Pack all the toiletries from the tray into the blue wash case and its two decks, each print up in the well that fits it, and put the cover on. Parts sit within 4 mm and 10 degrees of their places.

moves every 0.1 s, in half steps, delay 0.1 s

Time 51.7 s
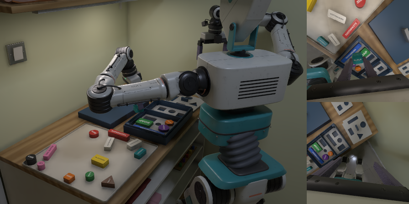C525 R575610594500600500595500532128e649553600 L487646550524597511457500590039e456600472

L508504517500490500500e496494511
L509502515502492499500e497486510
L508502514502494499500e498482507
L506504511500496500500e496486505
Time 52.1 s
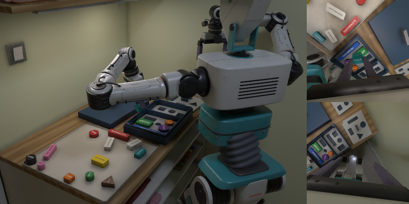C525 R575610594500600500595500532128e649554600 L488647553523597513452500588039e455597473

L503500508500496500500e498502507
L503500508e498528517
L508504514500496500500e498556530
L513502523500494500500e499570544
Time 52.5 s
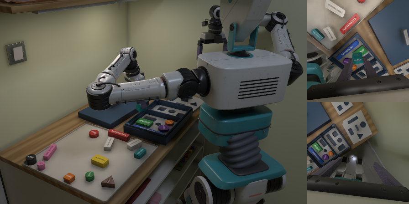C525 R575610594500600500595500533128e649553600 L489647555523597513450500586039e455599475

L520502530500492500500
L524500537500492500500
L525498539500494500500e500526558
L524496534500496500500e496500544
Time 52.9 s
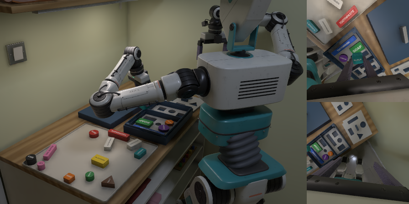C525 R575610594500600500595500532128e649553600 L494647562522596514445500584039e455613487

L520492530500496500500e495488536
L518492529e495486529
L515494526502498499500e497482525
L514492522502496499500e496480518
